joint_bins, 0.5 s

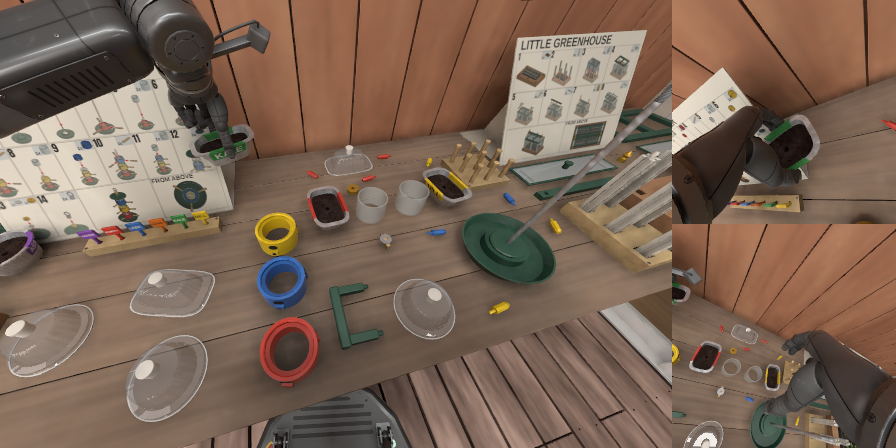R joints 150 35 -83 86 99 -105 53, 459 -156 385, 0 0 -100, 100 0 0, 87, tips 15 -4 124, 23 98 126, 6 98 125, -10 40 66, -22 39 60. L joints 122 36 -91 93 71 -97 81, 596 199 150, -2 -1 -100, -87 -49 2, 64, tips 15 -7 124, 23 -88 125, 7 -84 126, -10 -43 56, -22 -42 51. Torso joints 162. Base. Camera 176 -3 394, 63 -4 -77, -4 -100 1

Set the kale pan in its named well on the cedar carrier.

128 128 128 128 128 128 128 231 128 128 128 128 128 128 128 128 128 128 128 128 128 128 128 128 128 128 128 128 128 128 129 128 128 128 128 128 128 128 128 128 128 128 128 128 128 128 128 126 135 130
